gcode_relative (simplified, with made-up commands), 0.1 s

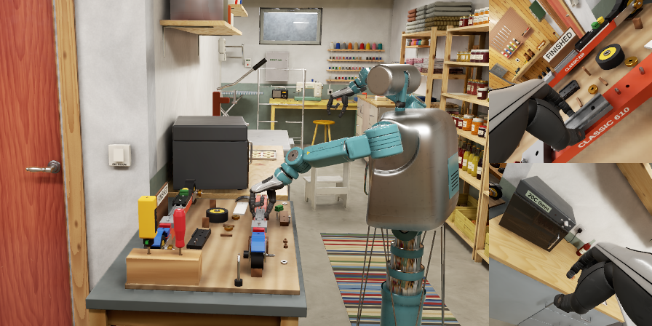R 459 -309 1218, 17 5 -98, 95 26 18, 21, tips 15 22 125, 15 72 126, 6 44 74. L 339 574 978, 8 5 -100, -86 -50 -9, 13, tips 15 -26 124, 15 -64 125, 6 -45 63. Base. Camera -486 1968 1495, 52 -83 -21, -84 -54 1

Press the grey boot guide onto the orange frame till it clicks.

T1 G91 G1 X0.0 Y0.0 Z0.0 A0.0 B0.0 C0.0 S21.5
T2 G91 G1 X0.3 Y0.1 Z-4.0 A0.0 B0.0 C0.0 S0.0
